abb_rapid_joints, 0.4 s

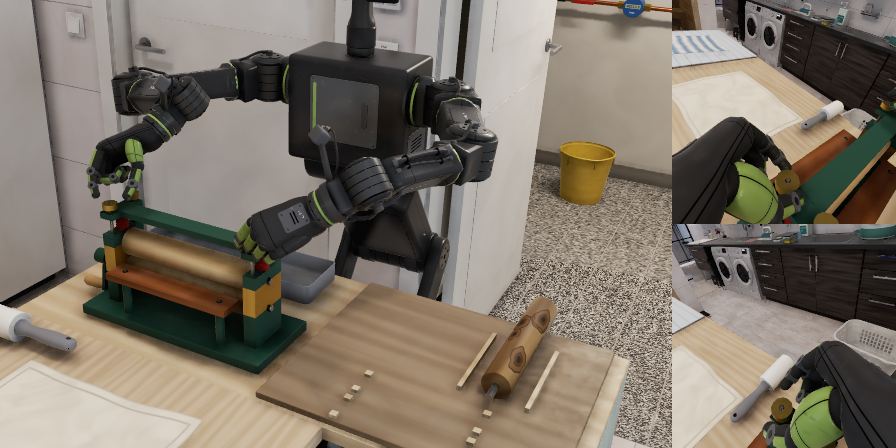R joints 89 37 -77 100 36 -95 137, 634 -189 1093, 65 27 -71, 38 -92 0, 24, tips 15 20 125, 15 74 126, 6 43 74, -10 40 66, -22 39 59. L joints 92 28 -85 46 133 -62 -1, 651 105 1072, -29 -65 -71, -91 41 -1, 13, tips 17 -26 125, 16 -63 125, 6 -45 62, -10 -43 56, -22 -42 50. Torso joints 401. Base. Camera 1625 722 1648, -82 -39 -42, -45 90 3
T_ROB_R: MoveAbsJ [89.1,36.8,-77.0,99.6,35.6,-94.6,137.3], vmax, fine, tool0;
T_ROB_R: g_MoveTo 23.8;
T_ROB_R: Set_thumb [14.6,19.7,124.9];
T_ROB_R: Set_index [14.9,73.5,125.6];
T_ROB_R: Set_middle [6.5,43.4,73.6];
T_ROB_R: Set_ring [-10.0,40.4,65.6];
T_ROB_R: Set_little [-21.6,39.4,59.2];
T_ROB_L: MoveAbsJ [92.2,28.4,-84.7,45.6,133.0,-61.8,-1.3], vmax, fine, tool0;
T_ROB_L: g_MoveTo 12.6;
T_ROB_L: Set_thumb [16.9,-26.4,124.5];
T_ROB_L: Set_index [16.2,-62.8,124.9];
T_ROB_L: Set_middle [6.4,-45.2,62.5];
T_ROB_L: Set_ring [-10.0,-43.0,56.0];
T_ROB_L: Set_little [-22.0,-42.0,50.5];
Set_torso [400.7];
Set_base [0.0,0.0,0.0];

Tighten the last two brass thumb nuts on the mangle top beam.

T_ROB_R: MoveAbsJ [88.6,44.3,-73.5,105.7,40.7,-85.7,127.5], vmax, fine, tool0;
T_ROB_R: g_MoveTo 23.5;
T_ROB_R: Set_thumb [14.4,19.8,124.9];
T_ROB_R: Set_index [14.9,73.9,124.8];
T_ROB_R: Set_middle [6.5,43.4,74.6];
T_ROB_R: Set_ring [-10.0,40.4,66.3];
T_ROB_R: Set_little [-21.4,39.4,58.8];
T_ROB_L: MoveAbsJ [95.2,28.5,-84.6,45.5,131.6,-63.9,1.6], vmax, fine, tool0;
T_ROB_L: g_MoveTo 56.9;
T_ROB_L: Set_thumb [14.9,6.6,124.2];
T_ROB_L: Set_index [15.4,-102.8,124.8];
T_ROB_L: Set_middle [6.4,-44.2,68.5];
T_ROB_L: Set_ring [-10.0,-41.8,60.4];
T_ROB_L: Set_little [-22.1,-39.8,54.6];
Set_torso [402.7];
Set_base [-0.2,-0.1,0.0];
